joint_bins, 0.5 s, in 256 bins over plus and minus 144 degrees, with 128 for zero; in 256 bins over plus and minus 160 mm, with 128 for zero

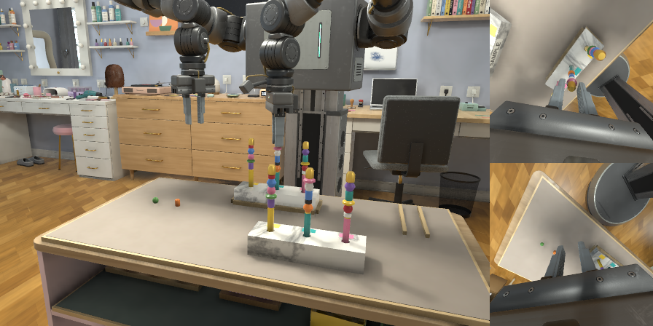R joints 109 27 -111 127 -71 7 128, 417 -183 216, -1 -1 -100, -87 49 1, 26. L joints 111 5 -121 118 -56 6 -37, 419 70 180, 0 0 -100, -83 -56 0, 24. Torso joints 686. Base. Camera 1245 423 355, -85 -46 -25, -48 88 0

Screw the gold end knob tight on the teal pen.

128 128 128 128 128 128 128 61 126 129 131 128 125 128 183 56 127 128 128 128
